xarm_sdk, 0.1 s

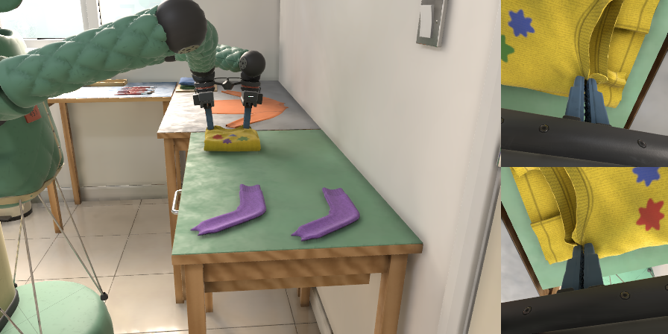R 642 209 831, 10 -5 -99, 1 -100 5, 2. L 766 211 831, -11 -5 -99, -1 100 -5, 4. Base. Camera 671 -1247 1220, 7 93 -35, 100 -8 0
right.set_servo_cartesian([641.6, 209.3, 830.7, 176.9, -5.8, 0.9])
right.set_gripper_position(17)
left.set_servo_cartesian([766.4, 210.9, 830.6, -177.0, -6.2, -179.6])
left.set_gripper_position(29)
base.move(0.0, 0.0, 0.0)

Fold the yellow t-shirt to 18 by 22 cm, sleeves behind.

right.set_servo_cartesian([641.2, 215.3, 831.0, 176.4, -6.2, 0.9])
right.set_gripper_position(0)
left.set_servo_cartesian([766.9, 217.5, 831.8, -176.0, -5.8, -179.7])
left.set_gripper_position(0)
